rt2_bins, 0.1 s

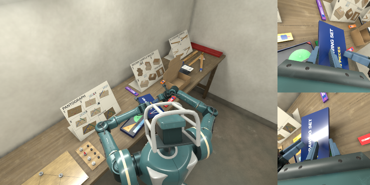R 565 -200 126, 41 47 -78, 30 -88 -36, 35. L 551 -84 124, 68 -30 -67, -7 -94 34, 35. Base. Camera -318 273 1112, 70 -25 -67, -34 -94 0

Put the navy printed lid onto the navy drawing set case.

0 128 128 128 128 128 128 175 128 128 128 128 128 128 176 126 129 127
